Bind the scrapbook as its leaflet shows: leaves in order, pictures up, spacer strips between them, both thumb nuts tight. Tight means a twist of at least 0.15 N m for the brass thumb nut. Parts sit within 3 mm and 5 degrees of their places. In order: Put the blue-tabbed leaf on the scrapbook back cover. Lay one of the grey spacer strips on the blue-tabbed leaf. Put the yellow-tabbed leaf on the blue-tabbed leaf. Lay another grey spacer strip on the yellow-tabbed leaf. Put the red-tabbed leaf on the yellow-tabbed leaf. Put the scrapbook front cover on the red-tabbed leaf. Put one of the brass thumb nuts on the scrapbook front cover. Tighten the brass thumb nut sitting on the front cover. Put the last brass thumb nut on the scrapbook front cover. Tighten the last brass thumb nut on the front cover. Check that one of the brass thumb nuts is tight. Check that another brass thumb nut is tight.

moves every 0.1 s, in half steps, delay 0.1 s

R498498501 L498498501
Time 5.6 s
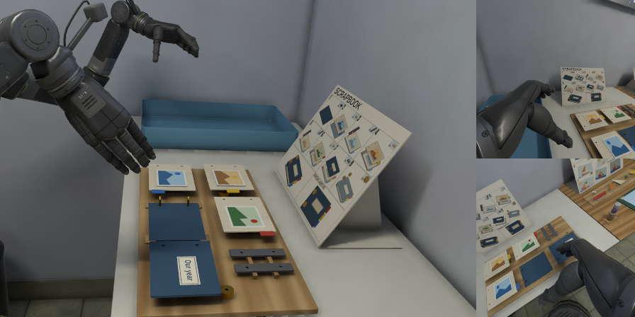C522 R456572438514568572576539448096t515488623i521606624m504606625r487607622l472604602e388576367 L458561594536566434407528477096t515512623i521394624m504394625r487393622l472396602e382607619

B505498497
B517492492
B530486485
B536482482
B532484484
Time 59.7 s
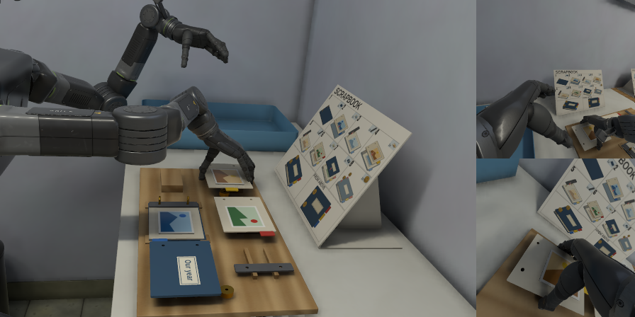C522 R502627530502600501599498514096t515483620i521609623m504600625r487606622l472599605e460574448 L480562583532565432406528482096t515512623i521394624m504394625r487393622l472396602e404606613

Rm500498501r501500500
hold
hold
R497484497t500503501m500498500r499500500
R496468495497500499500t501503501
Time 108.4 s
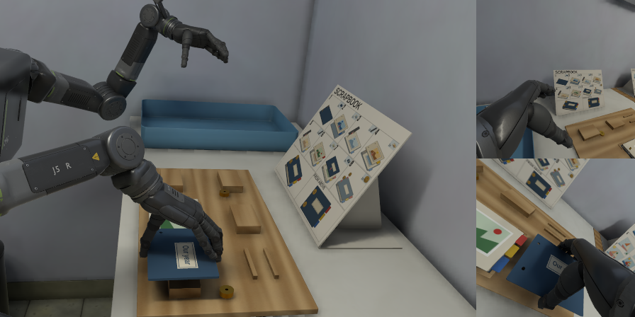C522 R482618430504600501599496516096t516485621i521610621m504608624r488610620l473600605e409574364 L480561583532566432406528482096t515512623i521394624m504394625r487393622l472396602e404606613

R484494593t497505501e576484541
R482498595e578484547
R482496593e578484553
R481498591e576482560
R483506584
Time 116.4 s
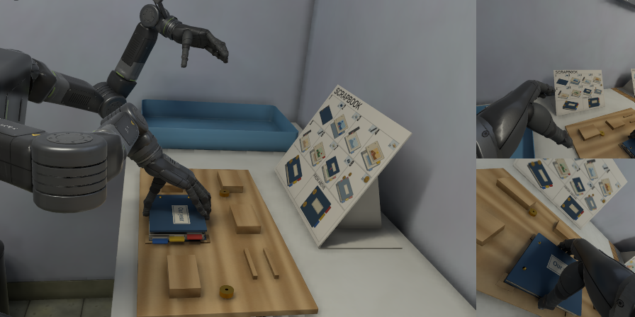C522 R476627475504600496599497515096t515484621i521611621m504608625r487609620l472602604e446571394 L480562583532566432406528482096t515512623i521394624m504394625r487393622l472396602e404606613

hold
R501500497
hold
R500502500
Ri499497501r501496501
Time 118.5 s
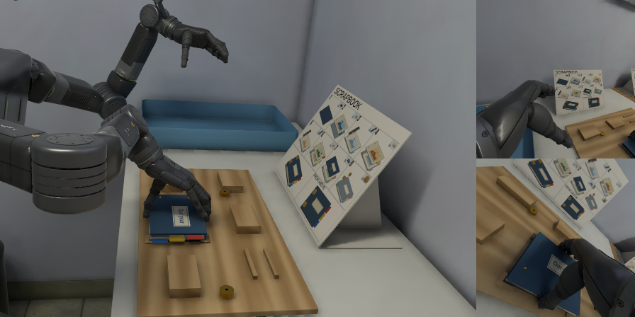C522 R476627475503600494599498515096t515484621i521611621m504608625r488609620l472602604e446571395 L480562583532566432406528482096t515512623i521394624m504394625r487393622l472396602e404606613

R497492499
R498496501496502499500
hold
R498500501500500500500
R497500499
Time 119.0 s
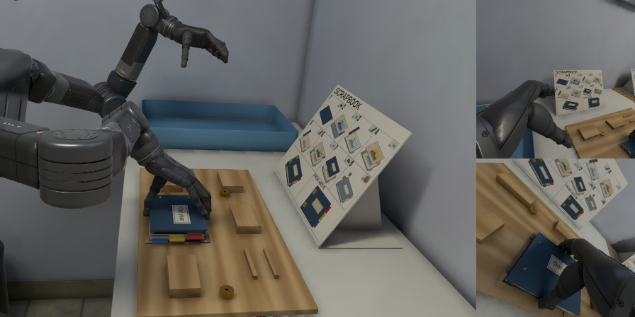C522 R476626475504600491599498515096t515484621i521611621m504608625r488609620l472602604e447570396 L480562583532565432406528482096t515512623i521394624m504394625r487393622l472396602e404606613

R497500497t500504501r499496501
R498500494
R499502496
R501502497
R502502499
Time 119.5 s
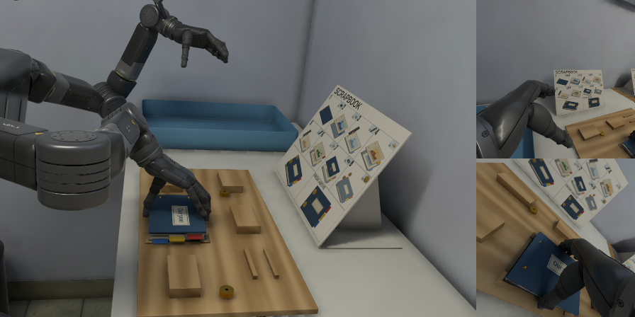C522 R476627475504600492599498515096t517484621i520611621m504608625r487609620l472602604e447571396 L480562583532565432406528482096t515512623i521394624m504394625r487393622l472396602e404606613

Re502494506
R501500502t497505501i501498501r501497501
R499500503
R498502501
R495502498
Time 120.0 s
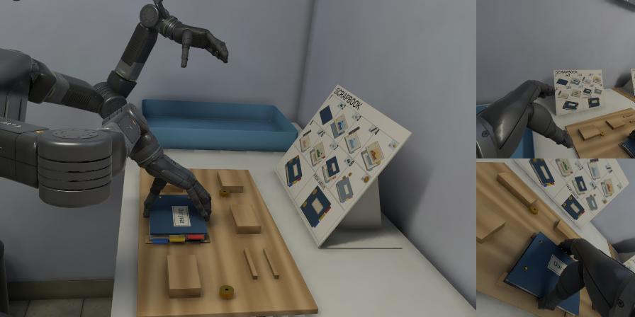C522 R476627475504600492599498515096t515484621i521611621m504608625r488609620l472602604e447570396 L480562583532566432406528482096t515512623i521394624m504394625r487393622l472396602e405606613

R497502497
R499502496
hold
R499498498
hold
Rt500504501
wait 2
Rt500502501i500499501m500498501r500498501l500501500
Rt499500500i500501500m500500501r500501500
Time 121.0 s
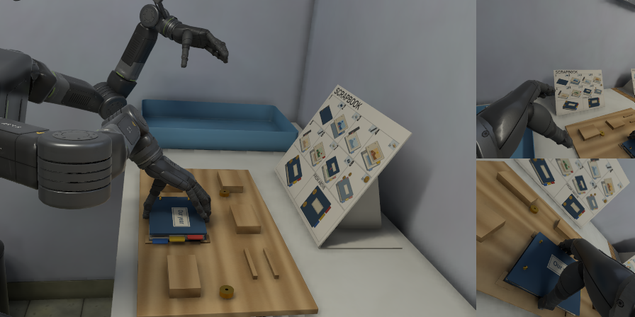C522 R476628475504600492599498515096t516484621i521612621m504608625r488609620l472602604e447571396 L480562583532566432406528482096t515512623i521394624m504394625r487393622l472396602e404606613

Rt500499499i500501499m500501499r500501499
Rt500499499i500501499m500501499r500502499l500501499
Rt500498498i500502498m500502498r500502498l500502499
Rt500497498i500503498m500503498r500503498
Rt500493496i500508494m500510493r500508495l500509494
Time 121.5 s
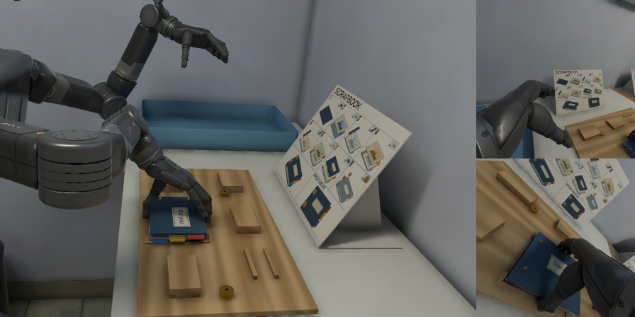C522 R476628475504600492599498515096t516480618i521614619m504611623r488612618l472604602e447571396 L480562583532566432406528482096t515512623i521394624m504394625r487393622l472396602e404606613

Rt500493496i500507495m500511493r500509494l500513490
Rt501494497
Rt499497498l500507494
Rt499499499
Rr500501500
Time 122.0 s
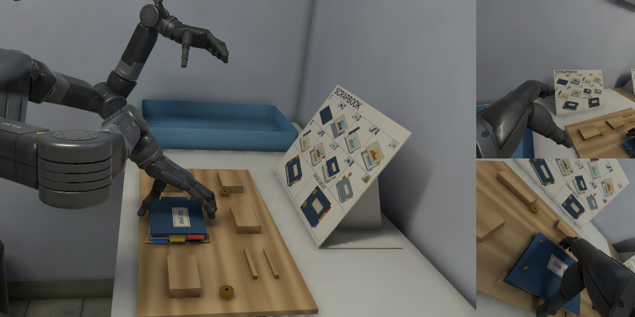C522 R476628475504600492599498515096t515473614i522621614m504622616r487621612l472618592e447571396 L480562583532566432406528482096t515512623i521394624m504394625r487393622l472396602e404606613

R499494498
R499482498503500501500
R499468498508500504500
R499456496510500505500
R499454496510498505500
R499460496508498504500
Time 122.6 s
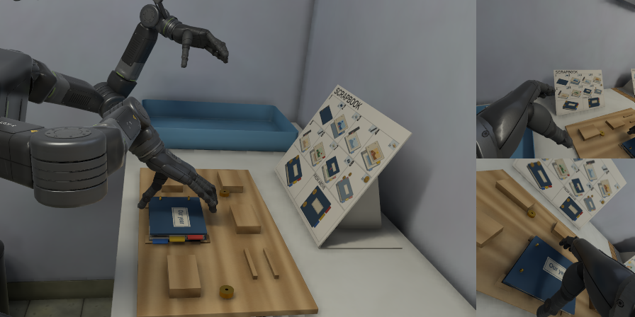C522 R476621475501600497599499515096t515473614i521621614m504622616r487622612l472618591e445568393 L480562583532565432406528482096t515512623i521394624m504394625r487393622l472396602e404606613

R497474499505500502500
hold
hold
hold
Ri500499501
Rt500503503i500496504m500497502r500491503l500498501
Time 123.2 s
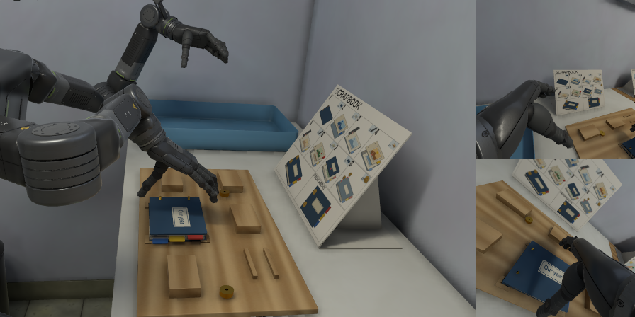C522 R476617475500600500599500515096t515473614i521621614m504622616r487622612l472618591e444567392 L480562583532566432406528482096t515512623i521394624m504394625r487393622l472396602e404606613

Rt502507505i501490507m501493504r500459504l501478513
Rt500512507i502488508m502488507r501426480l504443510
Rt501512506i502489506m502488507r502433455l507427482
Rt502508504r500464455l505447457
Rt501504502r501491477l503479460
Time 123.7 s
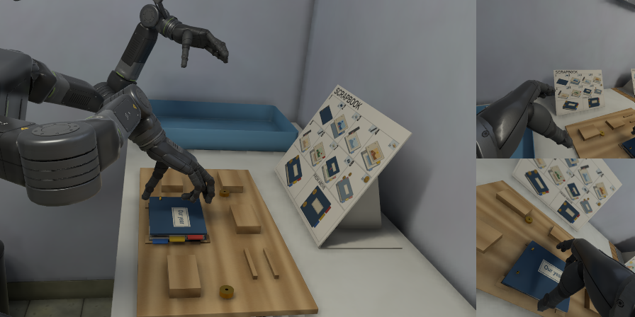C522 R476617475500600500599500515096t516485622i523608623m506609624r488543584l477547591e444567392 L480562583532566432406528482096t515512623i521394624m504394625r487393622l472396602e404606613

Rt499501501r501499494l500499482
Rr501500498l501500497
R505496507t499511501i500495501m500494500r501500495l501500497
R515494520t499514501i500489501m500488500r500500496
R530494543502500499500t500514501i500488501m500488500l500500498e525490542
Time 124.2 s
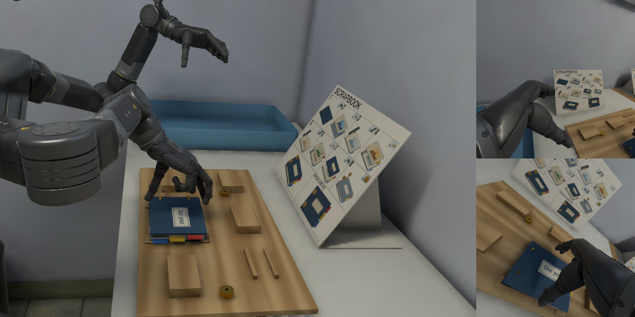C522 R477617476500600500599500515096t515492623i524602625m506603625r490541568l479539561e445567394 L480561583532566432406528482096t515512623i521394624m504394625r487393622l472396602e404606613

R546492566i500488500m500488500
R559494583t500506501i500489500m500488500
R564496592t500501499i500489500m500488500
R564502592t499501498i500489500m500488500
R561508589t500507499i500490500m500494500e528502598
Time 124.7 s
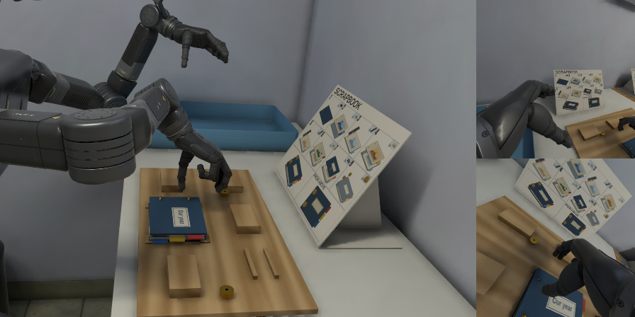C522 R491616495500600500599500515064t515505625i524583626m506583625r490540567l478539560e456566415 L480562583532566432406528482096t515512623i521394624m504394625r487393622l472396602e405606613

R552510577t500509499i500495500m500495500
R538506554t500510500i500497500m500496500
R523506530t500501500i500498500m500498500r500500499
Rt500505500i500495499m500495499r500500498l501500498
Ri500499500m500499500r500500499l501500500
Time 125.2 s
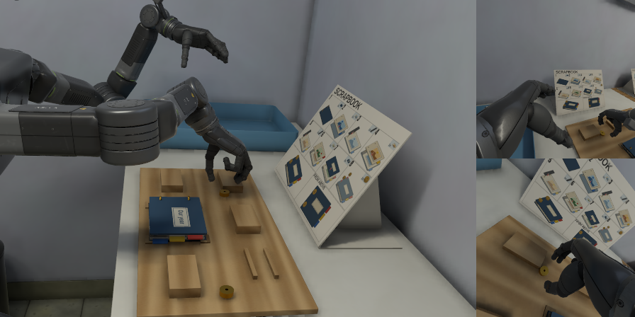C522 R502619510500600500599500515047t515514624i524575626m506576625r490540566l478539560e459567429 L480562583532565432406528482096t515512623i521394624m504394625r487393622l472396602e404606613

Ri500499500m500499500
R497498499t500507499i500498500m500498500r500500499l500500499
Rt500501500i500502500m500501500r500500501l500500501
Rl500500501
Rr500500501l500500501
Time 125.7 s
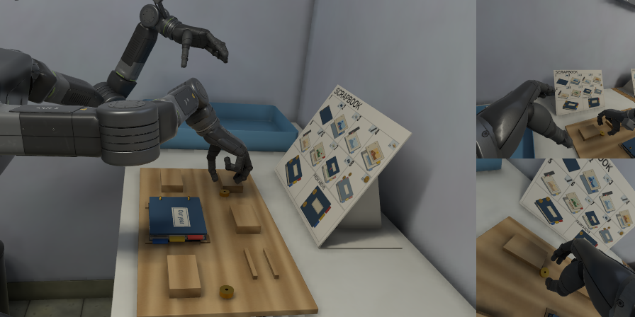C522 R502619510500600500599500515039t515520624i524573625m506574625r490540566l479539559e459567428 L480562583532565432406528482096t515512623i521394624m504394625r487393622l472396602e404606613

Ri500501500
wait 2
R497506499
R496518501500498500500
R497530503
R496536501
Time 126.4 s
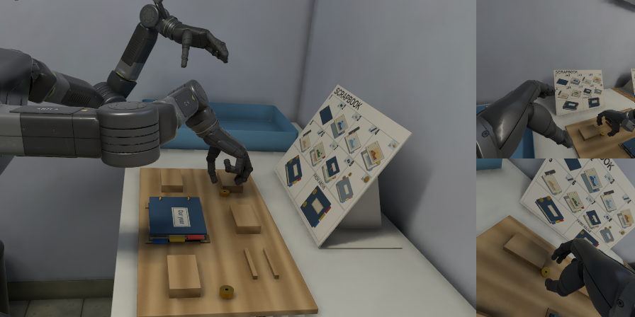C522 R502621511500600500599500516042t515519624i524575625m506575625r490540566l479539560e459569429 L480562583532565432406528482096t515512623i521394624m504394625r487393622l472396602e404606613

R497532499
R497524499
R499510498
hold
hold
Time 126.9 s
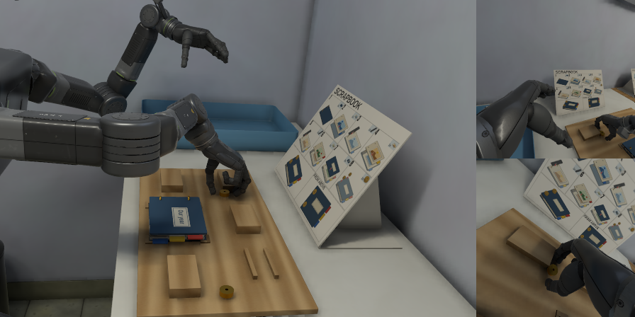C522 R502628511500600500599500516042t515519624i523575625m506575625r490540566l479539560e459572429 L480562583532565432406528482096t515512623i521394624m504394625r487393622l472396602e404606613

Rt500505500i500495500m500495500
Rt500511500i500490500m500490500
Rt500512500i500488500m500488500
Rt500505500i500494500m500495500
Rt500503499m500499499r500500499l500500499
Rt501508498i500496499m500497499r500500497l501500497
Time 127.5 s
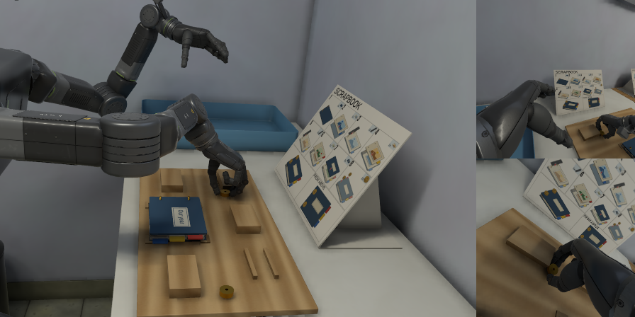C522 R502628511500600500599500516021t515529624i523565626m506565625r490540566l479539560e459572429 L480562583532565432406528482096t515512623i521394624m504394625r487393622l472396602e404606613

Rt500506498i500497499m500497499
Rt500505499r500500497l501501497
Rt500506499i500496499m500497499r500500497l501500497
R497498499t501507499m500496499l500500498
Rt501508498i499495499r500500497l500500498
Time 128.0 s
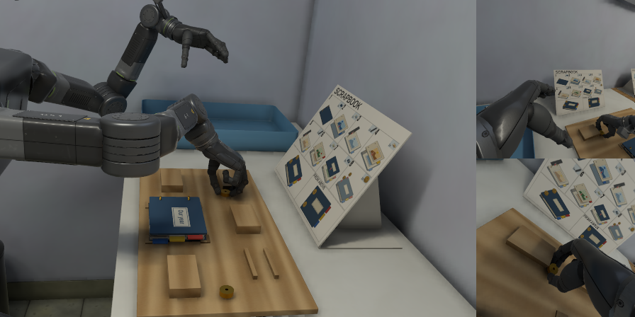C522 R502628511500600500599500516019t515531624i524564625m506564625r490540562l479539555e459572429 L480562583532565432406528482096t515512623i521394624m504394625r487393622l472396602e404606613

Rt501510497i499494498m500495498l500500498
R497494499500490500500r500501497l500501498
R497488499500478500500t500507499i500495499m500496499r500501497l500501498
R499478498500460500500t500508498i500494499m500495499e496490472
R499470498500444500500t500510497r500501498l500501499e494488464
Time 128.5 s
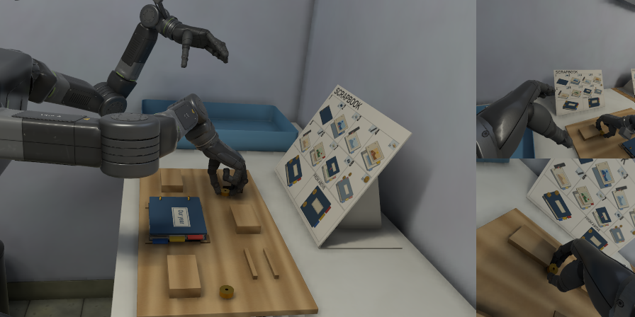C522 R502627511500600500597500526018t515531624i523564625m507563625r490541558l478540552e459572426 L480562583532565432406528482096t515512623i521394624m504394625r487393622l472396602e404606613

R498466501502434499500t501512496i500494498m499494498l500501499e493492462
R496462501502430499500r500501499
R495468498502428499500t501510497i499496499m500496498r499502499
R495472491502428499500t501511497i499494499m500495498
R491480486502430499500
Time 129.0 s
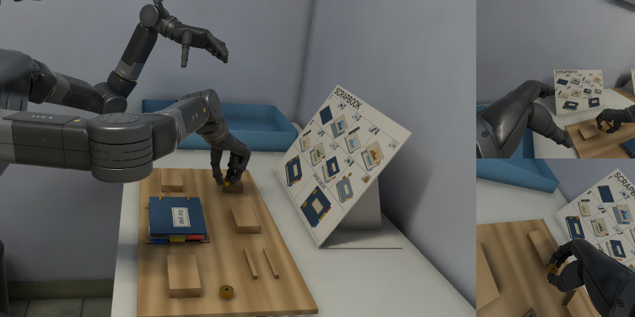C522 R501619511500600500565500576018t515531624i524564625m506563625r490543556l478541551e457572418 L480562584532565432406528482096t515512623i521394624m504394625r487393622l472396602e404606613

R486482484502430499500
R481490481499428498500i499494498
R476494481499428498500e503520508
R474498479500428500500t501509498i499495498e503518514
R473496478500428500500t501508498m500496498e505516520
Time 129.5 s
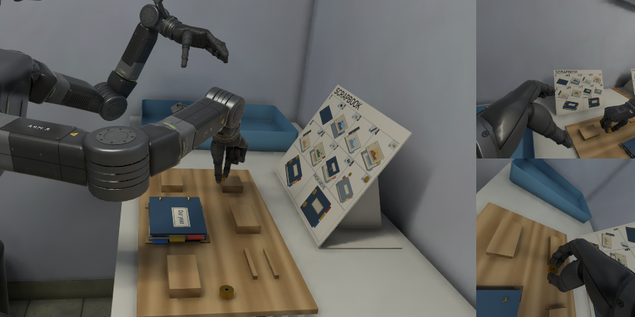C522 R497616507500600500509500600017t515531624i524563625m506563625r490543556l478542551e457577418 L480562583532565432406528482096t515512623i521394624m504394625r487393622l472396602e404606613

R473498478500430500500i499496499e505516526
R473500478500430500500t501510498i499495499e507512532
R474498479500428500500t501509498i499496499e506506536
R473498478499428498500t501510497i499495498e508502540
R473498478499430498500t501511496i499494498m500495498e508498542
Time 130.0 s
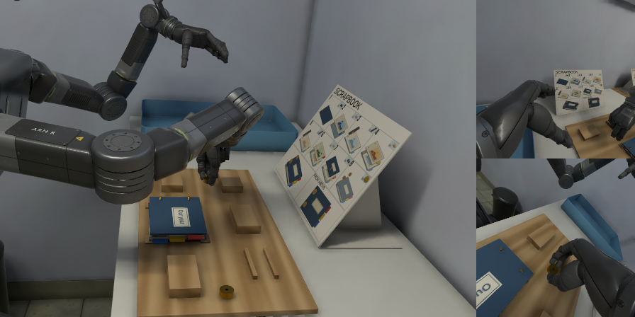C522 R490617502500600500448500585018t515531624i524563625m506563625r490543556l478542551e459580425 L480562583532565432406528482096t515512623i521394624m504394625r487393622l472396602e404606613

R473498478500430500500t501512496e506496540
R471500478500428500500
R471500476500430500500t501511497
R476502479500432500500e502488535
R482506485500436500500e502470537
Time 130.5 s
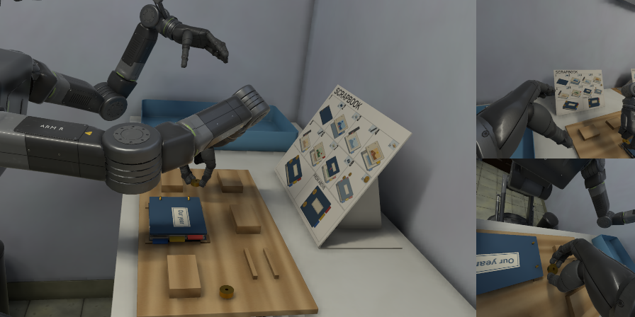C522 R483617497500600500408500538017t516531624i524564625m506563625r490543556l478542551e460579433 L480562583532565432406528482096t515512623i521394624m504394625r487393622l472396602e404606613

R488506491499448498500e501464534
R494506496499464498500t500507498i499496499m500496499e502474529
R499502496500482500500
hold
hold
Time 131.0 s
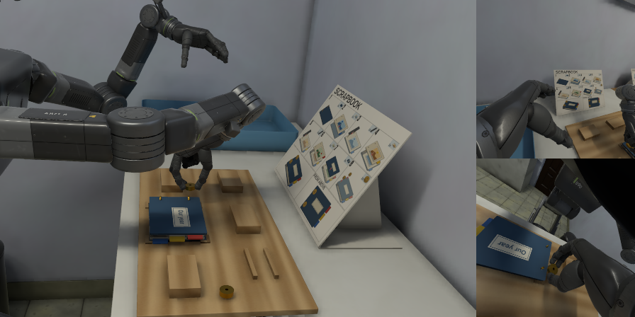C522 R482618495500600500400500505018t515531624i523564625m506563625r490543556l478542551e460573438 L480562583532565432406528482096t515512623i521394624m504394625r487393622l472396602e404606613

hold
R497498499
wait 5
R499498496
R497500492
R498500488
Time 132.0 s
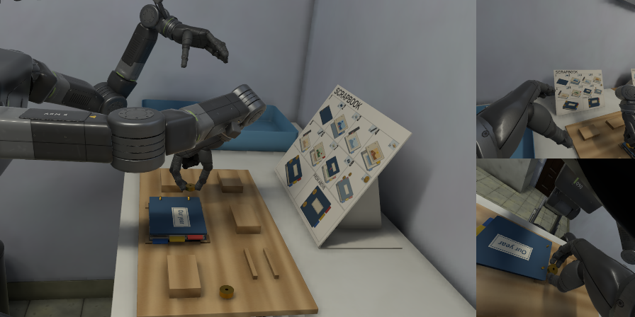C522 R482619495500600500400500505018t515531624i523564625m506563625r490543556l478542551e460573438 L480562583532565432406528482096t515512623i521394624m504394625r487393622l472396602e404606613

R498500488
R498500488
R498502488
R498502488
R498502488
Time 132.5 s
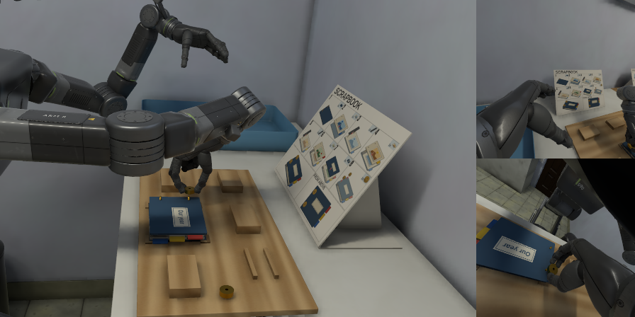C522 R481620492500600500400500505018t515531624i523564625m506563625r490543556l478542551e460574435 L480562583532565432406528482096t515512623i521394624m504394625r487393622l472396602e404606613

R499504490
R498506494
R499508496
R499508498e498498501
R499506498
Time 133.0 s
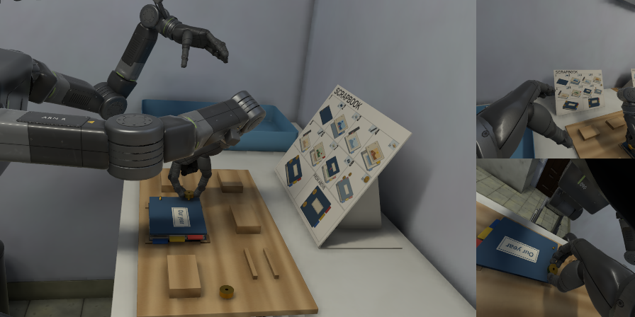C522 R481622491500600500400500505018t515531624i523564625m506563625r490543556l478542551e460575434 L480562583532565432406528482096t515512623i521394624m504394625r487393622l472396602e404606613

R497502499
hold
hold
R499498498t500509498m500495498
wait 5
R497498497500522500500t500507498m499496498
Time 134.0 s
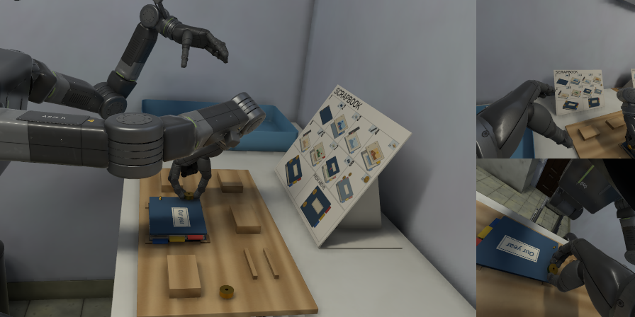C522 R481622491500600500400500505018t515531624i523564625m507563625r490543556l478542551e460575434 L480562583532565432406528482096t515512623i521394624m504394625r487393622l472396602e404606613

R497498497499550498500
R499498496501582497500e491506425
R499498496502604499500t501508498
R497498497500614500500e474498395
R497498499501618502500t502510498i500495499m500495498
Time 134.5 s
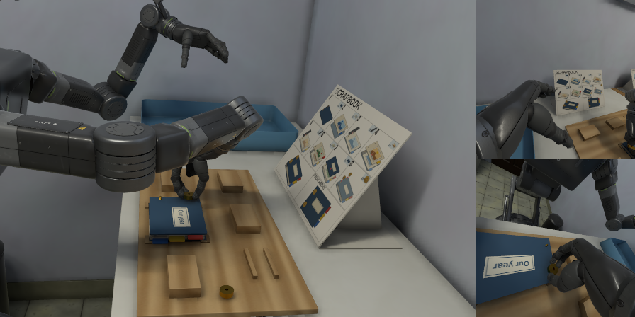C522 R481622491501600499422501563018t515531624i523564625m506563624r490543556l478542551e456576415 L480562583532565432406528482096t515512623i521394624m504394625r487393622l472396602e404606613

R497498499502614499500t502511497m500494498e463482405
R497498499502612499500t502512497i499495499
R497496499502602499500t501510497m500495498e467450442
R498498501503588501500t502511497i499494498m500494498
R498498501502580499500
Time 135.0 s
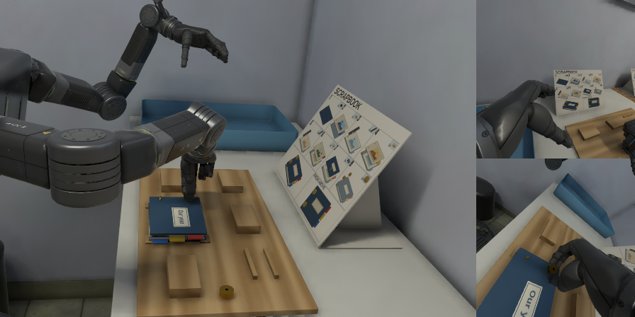C522 R481622491500600499507501600017t515531624i524563625m506562624r490543556l478542551e448567397 L480562583532565432406528482096t515512623i521394624m504394625r487393622l472396602e404606613

R498498501500576500500t502510498i499495499m500495499
R498498501501576502500t501508498i499497499m500497499
R498498501501578502500e506492511
R498498501500584500500t502509498m500496498
R498500501500590500500t502510497i499496499m500495498
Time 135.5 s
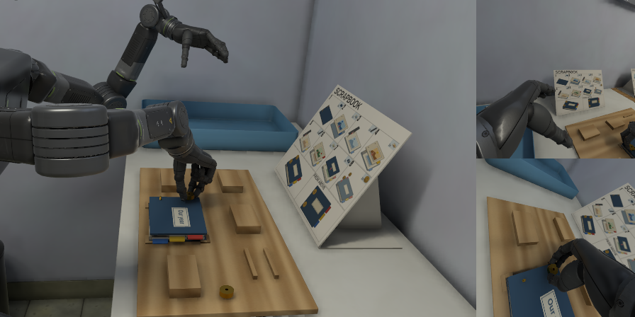C522 R481622491499600500568501573018t514530624i523563625m506563625r490543556l478542551e447561398 L480562583532566432406528482096t515512623i521394624m504394625r487393622l472396602e405607613

R500498500500598500500t503512497i499495499
R500500500500608500500m500494498e533484584
R501500502498616501500
R501500502498618501500m500495498e532488616
R500500500498620501500
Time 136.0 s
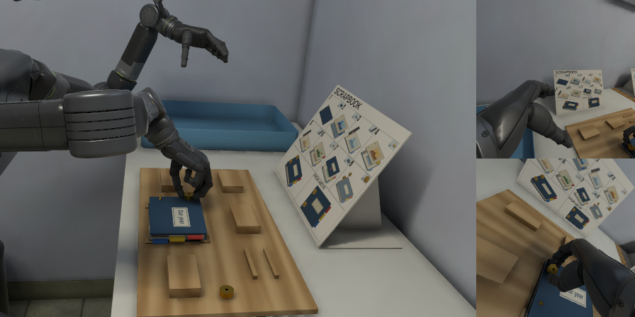C522 R481622492500600501599501489017t515530624i523563625m506562624r490543556l478542551e455558419 L480561583532566432406528482096t515512623i521394624m504394625r487393622l472396602e404606613

R498500501499618503500e514484612
R498500501499618503500e499458613
R500500500498620501500e494466599
R499500498498610501500e494484580
R499500498499588503500e493488558
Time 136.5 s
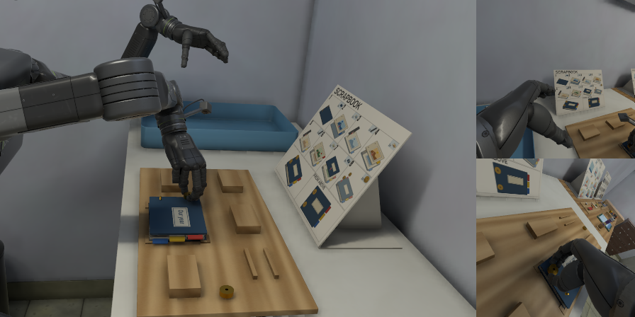C522 R481622492501600500541500409017t514530624i523563625m506562624r490543556l478542551e456552443 L480562583532565432406528482096t515512623i521394624m504394625r487393622l472396602e405607613

R499500498501552502500t502508498i500497499m500497499e491482541
R497500499501500502500t500501500i500499500m500499500
R497500499501454502500t500499500i500501500m500501500
R498500501501414502500t500498500i500502500m500501500e494478466
R498500501501392502500t500498500i500502500m500502500
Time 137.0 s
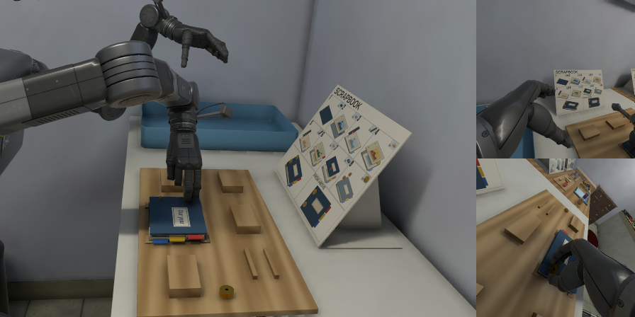C522 R482622491500600500533500406020t514529624i523564625m506564625r490543556l478542551e454546443 L480562583532565432406528482096t515512623i521394624m504394625r487393622l472396602e405606613

R497496499500384500500t500497500i500503500m500502500e490476429
R496496499500382500500t501495500i500505500m500506500r500498502l500499502
R495496498500382500500m500505500r500499504l500499503e485490403
R497498497502384499500i500503500r500498507l501497504
R499498496502384499500l501499505e478512393
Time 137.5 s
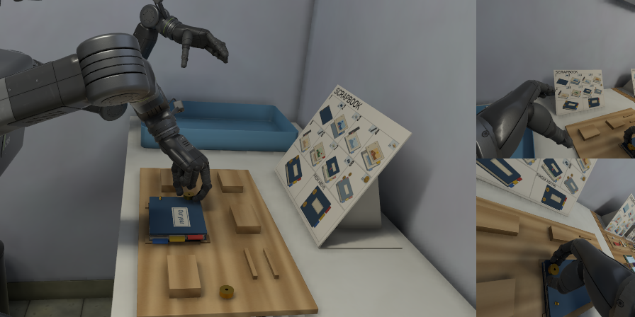C522 R481622492499600499598501481031t514524624i523569625m506570625r490542559l478540553e451543421 L480561583532565432406528482096t515512623i521394624m504394625r487393622l472396602e404606613

R499500496502388499500r500500504
R501496497502402499500r500500502l501500503e476514424
R499498496500412500500r500500502l500500502e478502448
R499498496500420500500
R501496497502430499500m500500501r500500502l500500501
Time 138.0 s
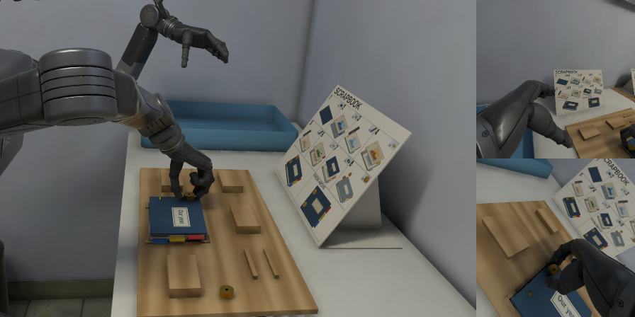C522 R481623491499600498575502566032t514523624i523570625m506570625r490541565l478539558e445545403 L480562583532565432406528482096t515512623i521394624m504394625r487393622l472396602e405606613

R504496499502436499500r500499501e502536474
R502498499502434499500e510568473 Le500498500
R501500496500430500500e515586478
R500500494502424499500
R499498496502420499500
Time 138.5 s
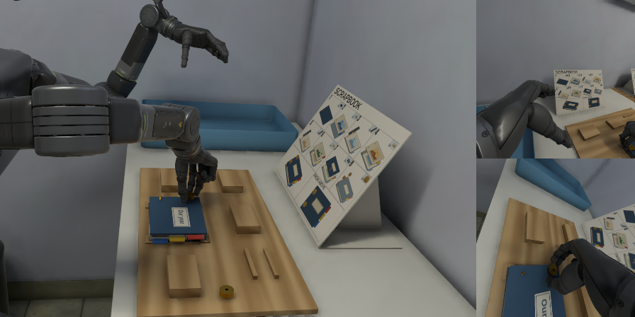C522 R481622491499600499525501597032t514523624i523570625m506570626r490540566l478539559e447561398 L480562583532566432406528482096t515512623i521394624m504394625r487393622l472396602e404606613

R497498499499408498500
R498498501499396498500e536542561
R498498501502386499500
R500498500502384499500e538520597
R497498499500382500500
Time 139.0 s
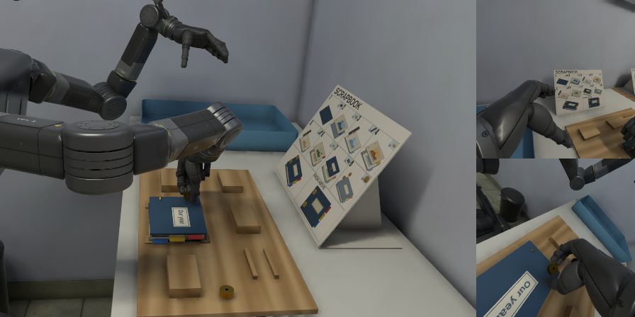C522 R481622491500600500441500581032t514523624i523570625m506570626r490540566l478539559e456572413 L480562583532566432406528482096t515512623i521394624m504394625r487393622l472396602e404606613

R497498499499384498500t501502500i500498500m500497500e528502615
R497500499499400498500t501505500i500495500m500494500
R499498498499424498500
R499500496497456499500t500505500i500495500m500494500
R499498496497482499500t500504500i500495500m500495500
